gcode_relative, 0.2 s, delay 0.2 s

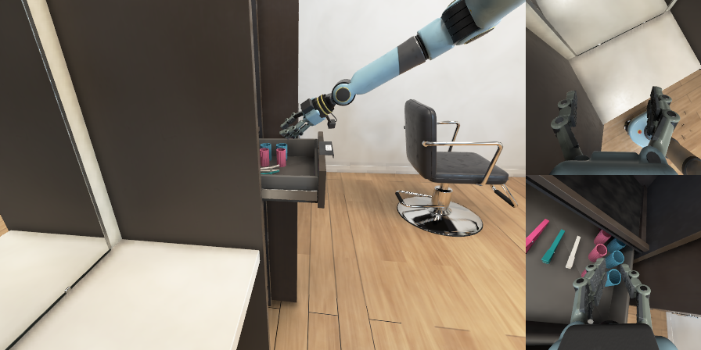R 440 -703 997, 81 -19 -56, 21 -80 56, 25. L 639 224 1119, 43 -30 -86, -51 -86 4, 104. Camera 343 207 1244, 18 -89 -41, -98 -17 -5

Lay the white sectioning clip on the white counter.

T1 G91 G1 X10.1 Y9.3 Z-5.6 A3.8 B5.6 C-2.2 S21.6
